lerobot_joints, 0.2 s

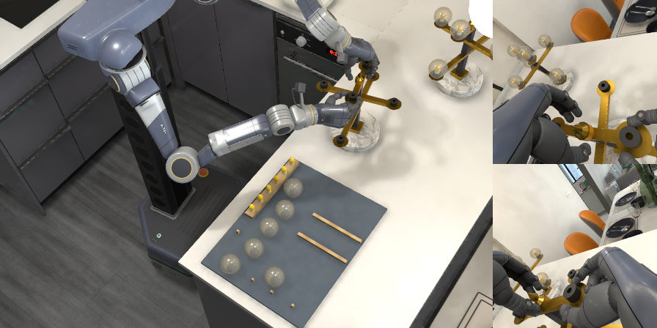R joints 19 49 -59 78 55 -26 68, 623 98 254, 8 97 -25, 100 -8 0, 17, tips 15 24 124, 15 69 125, 6 44 75, -10 41 66, -22 40 59. L joints 23 89 -73 74 46 -103 81, 617 171 275, 0 0 -100, -76 -65 0, 38, tips 15 -20 124, 24 -74 125, 6 -74 125, -10 -40 66, -21 -39 59. Torso joints 706. Base. Camera 1045 -1074 1614, -34 49 -80, 87 49 -8
{"right_j1.pos": 18.8, "right_j2.pos": 49.0, "right_j3.pos": -59.5, "right_j4.pos": 78.1, "right_j5.pos": 55.3, "right_j6.pos": -25.8, "right_j7.pos": 67.9, "right_grip.pos": 18, "right_thumb_x.pos": 15.2, "right_thumb_y.pos": 24.4, "right_thumb_z.pos": 124.4, "right_index_x.pos": 15.2, "right_index_y.pos": 69.4, "right_index_z.pos": 125.2, "right_middle_x.pos": 6.3, "right_middle_y.pos": 43.6, "right_middle_z.pos": 74.5, "right_ring_x.pos": -9.9, "right_ring_y.pos": 40.7, "right_ring_z.pos": 65.8, "right_little_x.pos": -21.7, "right_little_y.pos": 39.5, "right_little_z.pos": 59.2, "left_j1.pos": 22.7, "left_j2.pos": 88.8, "left_j3.pos": -72.9, "left_j4.pos": 74.4, "left_j5.pos": 45.7, "left_j6.pos": -103.3, "left_j7.pos": 80.9, "left_grip.pos": 40, "left_thumb_x.pos": 15.4, "left_thumb_y.pos": -20.2, "left_thumb_z.pos": 124.3, "left_index_x.pos": 23.7, "left_index_y.pos": -73.6, "left_index_z.pos": 125.5, "left_middle_x.pos": 6.5, "left_middle_y.pos": -73.6, "left_middle_z.pos": 125.3, "left_ring_x.pos": -9.6, "left_ring_y.pos": -39.8, "left_ring_z.pos": 66.0, "left_little_x.pos": -21.4, "left_little_y.pos": -38.9, "left_little_z.pos": 59.4, "t1.pos": 705.8, "forward.pos": 0.0, "left.pos": 0.0, "turn_left.pos": 0.0}

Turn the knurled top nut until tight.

{"right_j1.pos": 18.8, "right_j2.pos": 49.0, "right_j3.pos": -59.5, "right_j4.pos": 78.2, "right_j5.pos": 55.3, "right_j6.pos": -25.8, "right_j7.pos": 67.9, "right_grip.pos": 18, "right_thumb_x.pos": 15.3, "right_thumb_y.pos": 24.3, "right_thumb_z.pos": 124.4, "right_index_x.pos": 14.9, "right_index_y.pos": 69.0, "right_index_z.pos": 125.2, "right_middle_x.pos": 6.2, "right_middle_y.pos": 43.6, "right_middle_z.pos": 74.6, "right_ring_x.pos": -10.0, "right_ring_y.pos": 40.8, "right_ring_z.pos": 65.7, "right_little_x.pos": -21.5, "right_little_y.pos": 39.5, "right_little_z.pos": 59.2, "left_j1.pos": 23.0, "left_j2.pos": 87.3, "left_j3.pos": -73.6, "left_j4.pos": 75.0, "left_j5.pos": 44.7, "left_j6.pos": -102.5, "left_j7.pos": 81.5, "left_grip.pos": 40, "left_thumb_x.pos": 15.6, "left_thumb_y.pos": -20.6, "left_thumb_z.pos": 124.3, "left_index_x.pos": 23.7, "left_index_y.pos": -73.1, "left_index_z.pos": 125.4, "left_middle_x.pos": 6.4, "left_middle_y.pos": -73.8, "left_middle_z.pos": 125.2, "left_ring_x.pos": -9.6, "left_ring_y.pos": -39.8, "left_ring_z.pos": 66.1, "left_little_x.pos": -21.1, "left_little_y.pos": -39.0, "left_little_z.pos": 58.9, "t1.pos": 705.8, "forward.pos": 0.0, "left.pos": 0.1, "turn_left.pos": 0.0}
